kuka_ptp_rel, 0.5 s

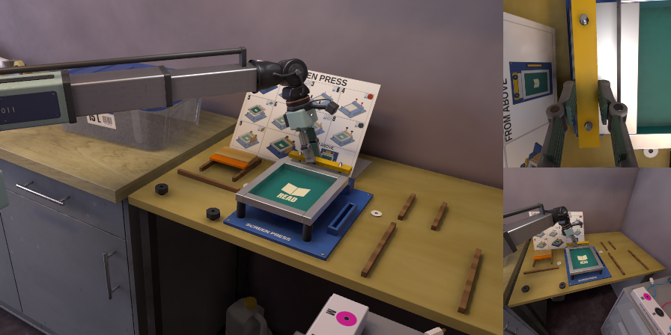R joints 38 92 194 196 -17 -78 -126, 718 -612 87, 0 -37 -93, -100 1 0, 24. Torso joints 681. Base. Camera -400 -1052 644, 78 44 -45, 51 -86 4

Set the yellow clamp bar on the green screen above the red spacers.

PTP_REL {A1 0.01, A2 -0.42, A3 0.1, A4 0.1, A5 -0.02, A6 0.40, A7 0.12}
GRIP(0.0)
